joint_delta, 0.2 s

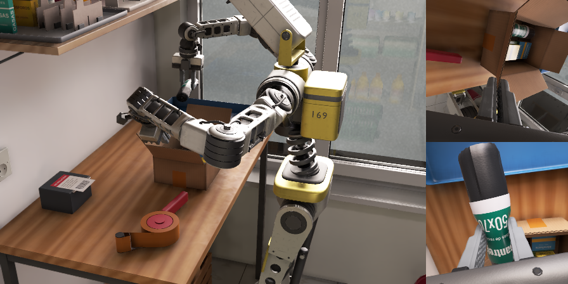R joints 113 48 -107 95 -76 88 -52, 473 -239 224, 4 0 -100, -99 -12 -4, 29. L joints 129 85 -121 115 131 -76 27, 348 261 242, 0 -64 -77, 0 -77 64, 4. Torso joints 480. Base. Camera -228 1520 873, 29 -86 -42, -95 -32 0

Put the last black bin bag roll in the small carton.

R506451506541513480602498 L501500501500501499501503 B500500500
